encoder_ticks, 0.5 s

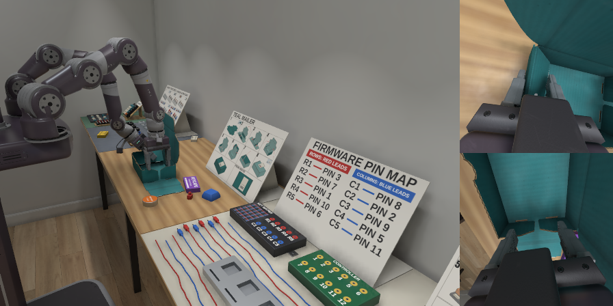R joints -12 63 -9 106 0 19 -70, 466 -100 875, 0 0 -100, 99 -14 0, 76. L joints -8 46 43 85 -16 -32 16, 527 88 846, 58 -23 -78, -19 -97 15, 41. Torso joints 782. Base. Camera -109 -1305 1396, 59 73 -34, 78 -62 1
1908,2765,1946,3258,2046,2269,1255,76,1953,2568,2535,3010,1867,1683,2234,41,782,0,0,2048

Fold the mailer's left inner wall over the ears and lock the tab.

1908,2772,1949,3257,2046,2260,1256,76,1869,2596,2534,2974,2267,1691,1840,30,781,0,0,2048
